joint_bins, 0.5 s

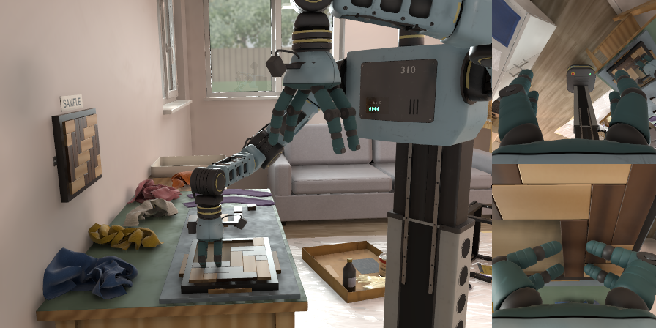R joints 27 33 -35 81 41 -88 -28, 489 -270 32, 0 0 -100, 63 77 1, 28, tips 19 -22 109, 19 22 109, -19 22 109, -19 -22 109. L joints 104 20 -87 64 -82 102 -44, 560 109 396, 0 0 -100, 0 -100 0, 112, tips 19 66 131, 19 -66 131, -19 -66 131, -19 66 131. Torso joints 818. Camera 1074 537 491, -65 -74 -20, -75 66 -2

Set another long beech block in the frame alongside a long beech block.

121 135 131 134 131 130 126 64 128 128 128 128 128 128 128 128 128 128 128 128 128 128 128 128 128 128 128 255 128 128 128 128 128 128 128 128 128 128 128 128 128
